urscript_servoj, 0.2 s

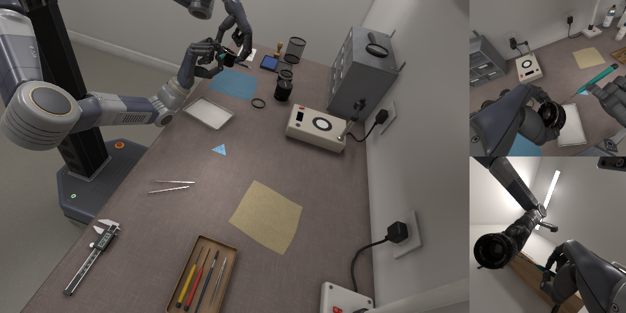R joints 32 69 -123 89 -100 -80 123, 514 12 263, 86 43 27, -42 29 86, 0, tips 18 35 107, 19 54 109, 7 45 64, -10 43 57, -22 42 52. L joints 35 68 -51 100 62 -101 55, 496 107 220, -23 -36 -91, -97 0 25, 55, tips 15 -13 124, 24 -83 125, 6 -84 125, -10 -43 55, -22 -42 51. Torso joints 540. Camera 685 -605 596, -8 65 -75, 94 30 16
servoj([0.5579, 1.2051, -2.1413, 1.5545, -1.7500, -1.3991, 2.1467]) # right
rq_move(255) # right
set_thumb([0.018, 0.035, 0.107]) # right
set_index([0.019, 0.054, 0.109]) # right
set_middle([0.007, 0.045, 0.064]) # right
set_ring([-0.010, 0.043, 0.057]) # right
set_little([-0.022, 0.042, 0.052]) # right
servoj([0.6097, 1.1803, -0.8933, 1.7429, 1.0837, -1.7558, 0.9670]) # left
rq_move(109) # left
set_thumb([0.015, -0.013, 0.124]) # left
set_index([0.024, -0.083, 0.125]) # left
set_middle([0.006, -0.084, 0.125]) # left
set_ring([-0.010, -0.043, 0.055]) # left
set_little([-0.022, -0.042, 0.051]) # left
set_torso([0.540])

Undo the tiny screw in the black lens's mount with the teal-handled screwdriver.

servoj([0.4979, 1.1984, -2.1425, 1.4011, -1.8738, -1.5221, 2.2252]) # right
set_thumb([0.018, 0.040, 0.105]) # right
set_index([0.020, 0.050, 0.106]) # right
servoj([0.6093, 1.1819, -0.8917, 1.7427, 1.0852, -1.7571, 0.9677]) # left
rq_move(150) # left
set_thumb([0.019, -0.056, 0.111]) # left
set_index([0.022, -0.062, 0.122]) # left
set_middle([0.006, -0.063, 0.120]) # left
set_ring([-0.010, -0.044, 0.055]) # left
set_little([-0.021, -0.042, 0.051]) # left
